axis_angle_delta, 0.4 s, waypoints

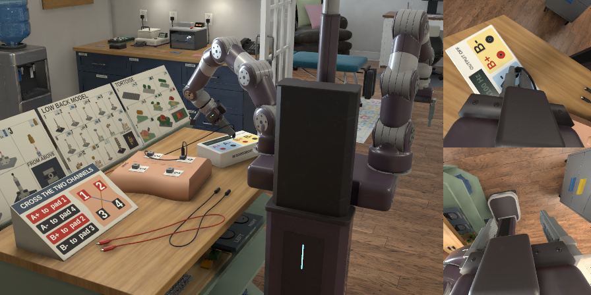R 345 -227 1054, 0 0 -100, 0 -100 0, 94. L 317 447 930, 25 -61 -75, -93 -36 -1, 12. Base. Camera -1510 -311 1600, 86 37 -35, 40 -92 0

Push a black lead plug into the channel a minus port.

right position: 0.0 0.0 0.0; rotation: 0.78 -0.62 -0.04 0.1
left position: 0.0 0.2 -2.0; gripper: 0.0
base: 0.0 0.0 0.0
